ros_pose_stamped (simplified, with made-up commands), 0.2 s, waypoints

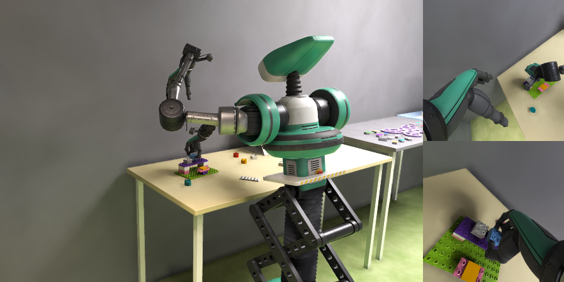R 622 117 818, 0 0 -100, 99 16 0, 16, tips 17 25 107, 17 67 108, 7 45 63, -10 42 56, -22 42 51. L 489 263 1164, 0 0 -100, -100 0 0, 96, tips 15 12 123, 21 -106 124, 4 -106 125, -13 -107 122, -28 -104 102. Base. Camera -1095 1210 1428, 79 -56 -25, -57 -82 2
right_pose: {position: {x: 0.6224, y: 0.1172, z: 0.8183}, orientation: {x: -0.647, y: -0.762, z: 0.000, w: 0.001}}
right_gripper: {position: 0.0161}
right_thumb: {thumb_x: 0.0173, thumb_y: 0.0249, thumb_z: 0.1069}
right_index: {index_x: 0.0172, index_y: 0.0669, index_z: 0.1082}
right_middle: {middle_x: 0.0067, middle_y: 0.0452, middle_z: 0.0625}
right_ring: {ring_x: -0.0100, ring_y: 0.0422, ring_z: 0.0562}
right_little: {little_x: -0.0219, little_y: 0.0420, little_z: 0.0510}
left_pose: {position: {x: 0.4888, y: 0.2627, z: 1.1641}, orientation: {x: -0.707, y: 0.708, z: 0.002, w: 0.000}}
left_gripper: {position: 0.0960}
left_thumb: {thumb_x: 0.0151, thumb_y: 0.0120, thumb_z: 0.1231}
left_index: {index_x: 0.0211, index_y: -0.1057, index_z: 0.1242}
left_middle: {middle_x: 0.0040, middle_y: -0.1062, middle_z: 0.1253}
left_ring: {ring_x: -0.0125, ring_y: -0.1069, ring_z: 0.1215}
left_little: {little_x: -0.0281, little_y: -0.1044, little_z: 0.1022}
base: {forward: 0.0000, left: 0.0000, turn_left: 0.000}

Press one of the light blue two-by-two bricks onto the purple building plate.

right_pose: {position: {x: 0.6230, y: 0.1198, z: 0.8142}, orientation: {x: -0.652, y: -0.758, z: 0.005, w: -0.009}}
right_gripper: {position: 0.0011}
right_thumb: {thumb_x: 0.0180, thumb_y: 0.0372, thumb_z: 0.1023}
right_index: {index_x: 0.0193, index_y: 0.0537, index_z: 0.1022}
right_middle: {middle_x: 0.0067, middle_y: 0.0444, middle_z: 0.0631}
right_ring: {ring_x: -0.0105, ring_y: 0.0417, ring_z: 0.0569}
right_little: {little_x: -0.0215, little_y: 0.0421, little_z: 0.0509}
left_pose: {position: {x: 0.4885, y: 0.2627, z: 1.1642}, orientation: {x: -0.707, y: 0.708, z: 0.002, w: 0.000}}
base: {forward: 0.0001, left: -0.0001, turn_left: 0.000}
